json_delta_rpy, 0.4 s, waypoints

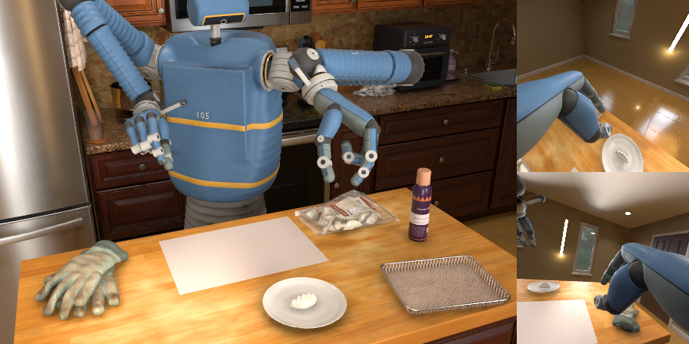R 579 124 237, 43 57 -70, 77 16 61, 19, tips 27 43 197, 29 105 199, 11 70 117, -19 65 104. L 663 689 309, 57 4 -82, 13 -99 4, 19, tips 27 -42 197, 29 -105 199, 11 -70 117, -19 -65 104. Camera 1770 990 788, -84 -39 -38, -42 91 -2

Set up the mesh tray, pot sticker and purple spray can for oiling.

{"right": {"position": {"x": -31.5, "y": 44.8, "z": -27.3}, "rotation": {"roll": -12.3, "pitch": -10.1, "yaw": 12.8}, "grip": 0.17, "thumb": {"thumb_x": -0.5, "thumb_y": -3.6, "thumb_z": 0.7}, "index": {"index_x": -1.3, "index_y": 6.5, "index_z": 1.2}, "middle": {"middle_x": 0.0, "middle_y": -0.1, "middle_z": 2.7}, "ring": {"ring_x": 0.0, "ring_y": 0.2, "ring_z": 2.6}}, "left": {"position": {"x": 1.3, "y": 32.2, "z": -50.9}, "rotation": {"roll": -0.2, "pitch": 6.2, "yaw": 6.5}, "grip": 0.16, "thumb": {"thumb_x": -0.3, "thumb_y": 2.0, "thumb_z": 0.5}, "index": {"index_x": -1.1, "index_y": -5.8, "index_z": 1.2}, "middle": {"middle_x": 0.1, "middle_y": 0.1, "middle_z": 3.1}, "ring": {"ring_x": 0.0, "ring_y": 0.8, "ring_z": 1.7}}}
